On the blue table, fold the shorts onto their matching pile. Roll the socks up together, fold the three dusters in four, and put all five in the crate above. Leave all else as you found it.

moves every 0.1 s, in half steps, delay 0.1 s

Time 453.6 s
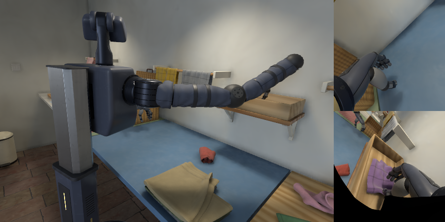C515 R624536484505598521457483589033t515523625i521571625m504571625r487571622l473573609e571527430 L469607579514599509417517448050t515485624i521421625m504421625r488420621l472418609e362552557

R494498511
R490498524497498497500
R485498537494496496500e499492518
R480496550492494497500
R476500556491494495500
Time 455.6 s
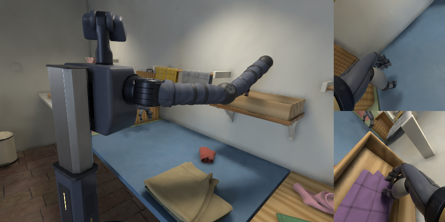C515 R613543511511599508444499583027t515527624i521569625m504569625r487569621l472571609e568528447 L469607579514599509417517448050t515485624i521421625m504421625r488420621l472418609e362552557

R498510494t500499500i500499500
R498508496
hold
hold
hold
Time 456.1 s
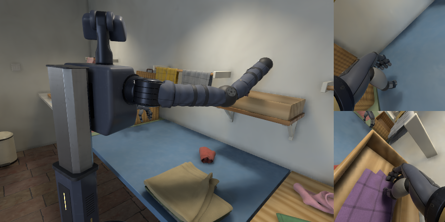C515 R613544510511599508444499583027t515526624i521568625m504568625r487569621l472571609e569530445 L469607579514599509417517448050t515485624i521421625m504421625r488420621l472418609e362552557

R498500501
R500504500
R500504500
R500502500
R500502500
R500504500
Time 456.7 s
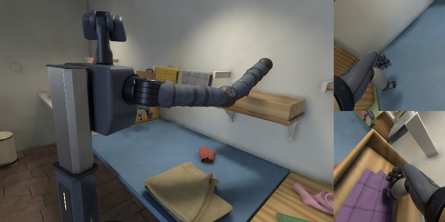C515 R612545511511599508444499583027t515526624i521568625m504568625r487569621l472571609e569531445 L469607579514599509417517448050t515485624i521421625m504421625r488420621l472418609e362552557

R500504500
Rt500499500
R500504500
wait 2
R503504501
Rt500499501
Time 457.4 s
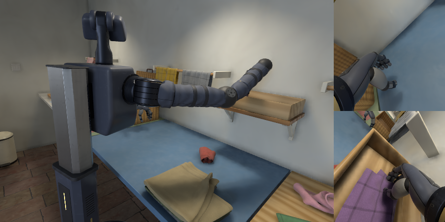C515 R612546511511599508444499583027t515526624i521568625m504568625r487569621l472571609e569531445 L469607579514599509417517448050t515485624i521421625m504421625r488420621l472418609e362552557

Rt500499501
hold
Rt500505500i500495500m500496500r500495500l500495500
R502506499
Rt500506500i500495500m500496500r500495500l500495500
R501506502t500506500i500495500m500496500r500495500l500495500
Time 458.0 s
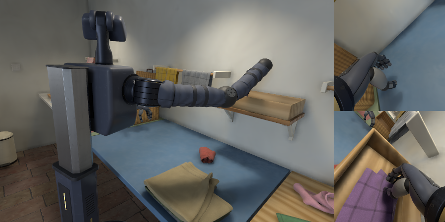C515 R613546510512599508444500583020t514529625i521563625m504565625r487564622l472566609e569531445 L469607579514599509417517448050t515485624i521421625m504421625r488420621l472418609e362552557

Rt501506500i500495500m500496500r500495500l500495500
R502508504t501506500i500494500m500496501r500495500l500494500
Rt501507499i500494499m500496500r500495500l500494500
Rt501507499i500494500m500495500r500495500l500494500
Rt501507500i500495500m500494500r500495500l500494500
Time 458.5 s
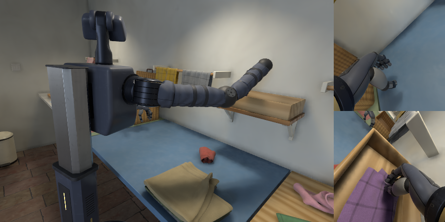C515 R613546510512599508444500583006t514535625i521555625m504558625r487557622l472558609e569531445 L469607579515599509417517448050t515485624i521421625m504421625r488420621l472418609e362552557

Ri500495500m500495500r500495500l500494500
Rt501502500i500494499m500495500r500495500l501494500
Rt501501499i500494499m500494500r500495500l501495500
Rr500494500
R501506502m500494500
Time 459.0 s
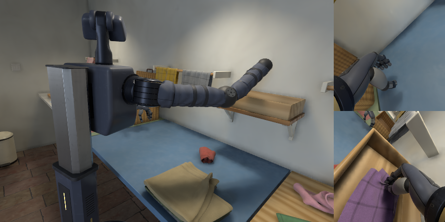C515 R612546511512599508444499583000t514535625i521549625m504550626r487549622l473550610e569531445 L469607579515599509417517448050t515485624i521421625m504421625r488420621l472418609e362552557

Rt502514496i499495498m500498498
R503508501t503523493i499491497m500497497
Rt504530489i498488495m501495496
hold
Rm501494497
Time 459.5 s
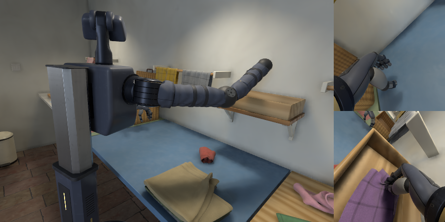C515 R612546511512599508444499583000t513538625i519550626m504550625r487547622l473549610e569531445 L469606579515599509417517448050t515485624i521421625m504421625r488420621l472418609e362552557

hold
R503508501i501485494
hold
hold
hold
hold
R503508501
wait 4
R503504501 L501496502
R503492501e500486504 L501484502e499484503
R503476501e500470504 L502468499e501468502
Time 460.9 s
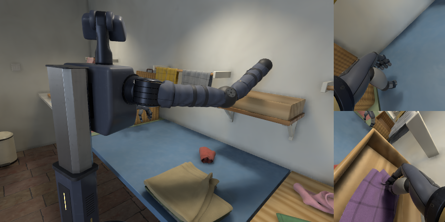C515 R613545511511599508444500583000t511538625i517551625m504551626r487547622l473549610e569530445 L469605579514599509417517448050t515485624i521421625m504421625r488420621l472418609e362551557

R500458500e499456503 L502454499e500456500
R497446499500500500500e499448503 L499446498e500452500
R497444499e499448503 L497448499e498452501
R500452500e501454502 L498456501e498456501
R500462500e500460500 L500462500e500460500
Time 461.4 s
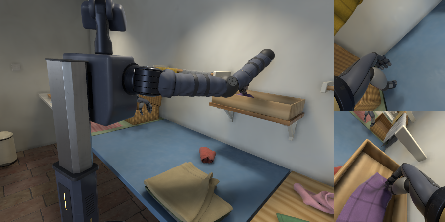C515 R613533511511599508444500583000t511538625i517551625m504551626r487547622l473549610e568520446 L469593579515599509417517448050t515485624i521421625m504421625r488420621l472418609e362540557

R500464500e500460500 L500462500e500460500
R500464500e500462500 L500464500e500462500
R499474498e501470497 L500474500e502468499
hold
hold
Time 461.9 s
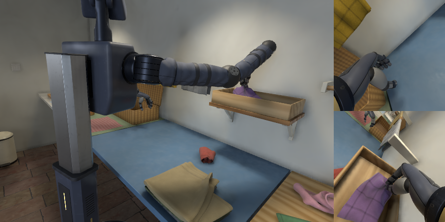C515 R612524511511599508444500583000t511538625i517551625m504551626r487547622l473549610e569509445 L469584579514599509417517448050t515485624i521421625m504421625r488420621l472418609e362529557

hold
R501498502
hold
hold
hold
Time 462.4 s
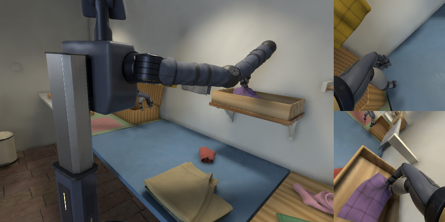C515 R613525511511599508444500583000t511538625i517551625m504551626r487547622l473549610e569509446 L469584579514599509417517448050t515485624i521421625m504421625r488420621l472418609e362530557

hold
hold
hold
hold
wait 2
R501492497
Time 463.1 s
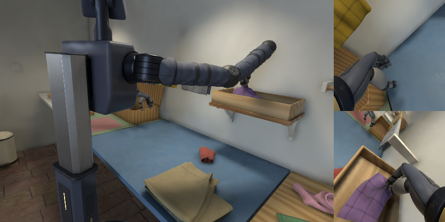C515 R613525511511599508444500583000t511538625i517551625m504551626r487547622l473549610e569509446 L469584579514599509417517448050t515485624i521421625m504421625r488420621l472418609e362530557

R502484495503502501500
R502478490503504503500
R504472488504506505500
R503466486504506505500
R505460485506508504500
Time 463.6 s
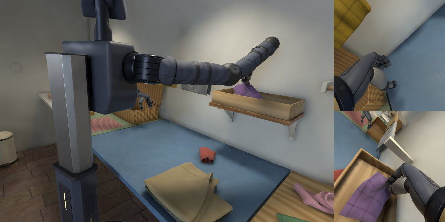C515 R613518508509599511447495585000t511538625i517551625m504551626r487547622l473549610e569507444 L469584579514599509417517448050t515485624i521421625m504421625r488420621l472418609e362530557

R504452483507508506500
R502448480508510508500
R500440478509512507500
R497434477509512507500
R492428475509514507500
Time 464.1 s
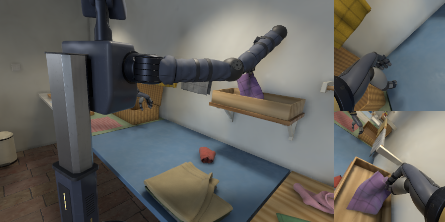C515 R614503503504598518457485589000t511538625i517551625m504551626r487547622l473549610e569501442 L469584579514599509417517448050t515485624i521421625m504421625r488420621l472418609e362530557

R485424476512518508500
R477424477514520507500
R469422478516520506500
R461426479514520507500e502506464
R453430481514520507500
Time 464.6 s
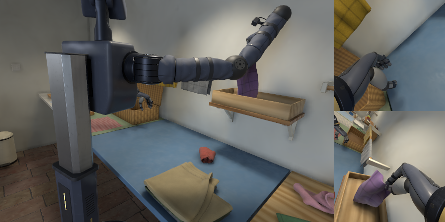C515 R607482497502595530475471593000t511538625i517550625m504551626r487547622l473549610e570500434 L469584579514599509417517448050t515485624i521421625m504421625r488420621l472418609e362530557

R443438483514520507500
R438444487514518507500
R431452490509514505500
R425460492506508504500
R419470497504504505500
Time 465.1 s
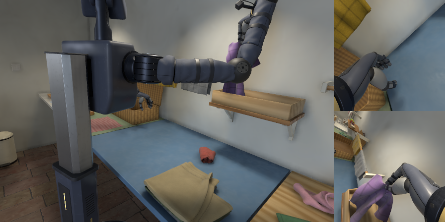C515 R589467494503592539491461592000t511538625i517550625m504551626r487547622l473549610e571503428 L469584579514599509417517448050t515485624i521421625m504421625r488420621l472418609e362530557

R416480501503504503500
R415492503503506503500
R415502505503504503500
R418512511502500504500
R422524515500496504500
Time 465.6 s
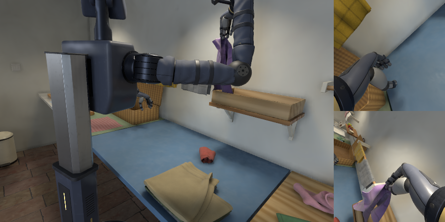C515 R565466495502591542495459591000t511538625i517550625m504551626r487547622l473549610e571506427 L469584579514599509417517448050t515485624i521421625m504421625r488420621l472418609e362530557

R426534520497492503500
R430542525494490502500
R435550527492488501500
R442556527494488500500
R449560528494490502500
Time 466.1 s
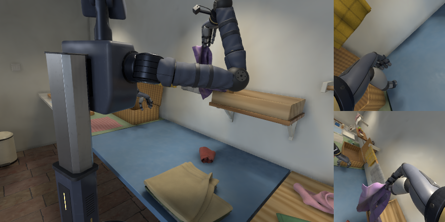C515 R546478502498593537487463592000t511538625i517550625m504551626r487547622l473549610e571512430 L469584579514599509417517448050t515485624i521421625m504421625r488420621l472418609e362530557

R454564530494490500500
R457568531494488500500
R459570530494488502500
R463572531494490500500
R467572529494488500500
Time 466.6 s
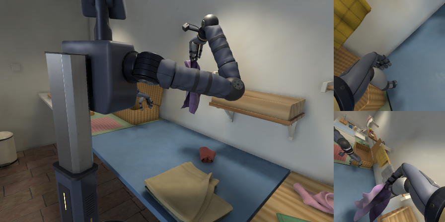C515 R535497510494595531478468592000t511538625i517550625m504551626r487547622l473549610e569522432 L469584579514599509417517448050t515485624i521421625m504421625r488420621l472418609e362530557

R471574529494486500500
R476576530495486498500
R477576527494484496500
R480572526494484496500
R484568524495486498500
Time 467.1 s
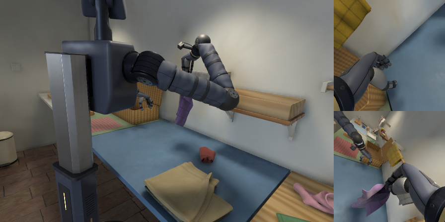C515 R527518518491597524465475590000t511538625i517550625m504551626r487547622l473549610e566533434 L469584579514599509417517448050t515485624i521421625m504421625r488420621l472418609e362530557

R487566521495488498500
R489560520495488498500
R491554519495490498500
R492550516497490499500
R493546514497490499500
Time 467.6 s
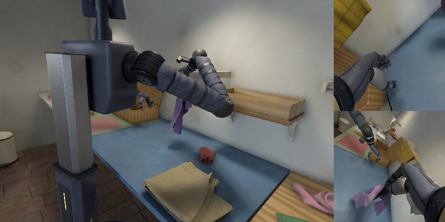C515 R524534523491598519454479586000t511538625i517550625m504551626r487547622l473549610e562540435 L469584579514599509417517448050t515485624i521421625m504421625r488420621l472418609e362530557

R496540510497492499500
R496534510497494499500
R495530509497494499500
R497524508
R498518505499496498500
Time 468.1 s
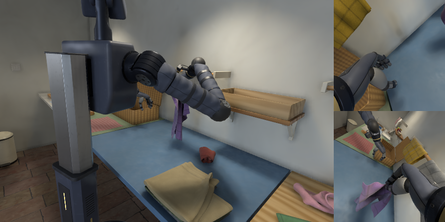C515 R523544526490598516449482584000t511538625i517550625m504551626r487547622l473549610e561544436 L469584579514599509417517448050t515485624i521421625m504421625r488420621l472418609e362530557

R497514503
hold
R500502500
hold
hold
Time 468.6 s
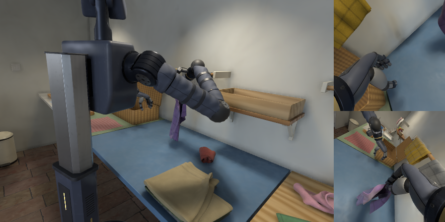C515 R523546526491598515448482583000t511538625i517550625m504551626r487547622l473549610e560545436 L469584579514599509417517448050t515485624i521421625m504421625r488420621l472418609e362530557

hold
hold
hold
hold
hold
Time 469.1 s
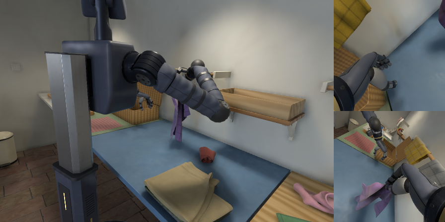C515 R523546526491598515448482583000t511538625i517550625m504551626r487547622l473549610e560545436 L469584579514599509417517448050t515485624i521421625m504421625r488420621l472418609e362530557

hold
hold
hold
hold
hold
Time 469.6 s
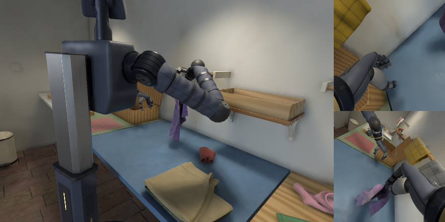C515 R523546526491598515448482583000t511538625i517550625m504551626r487547622l473549610e560545436 L469584579514599509417517448050t515485624i521421625m504421625r488420621l472418609e362530557

hold
hold
hold
hold
hold
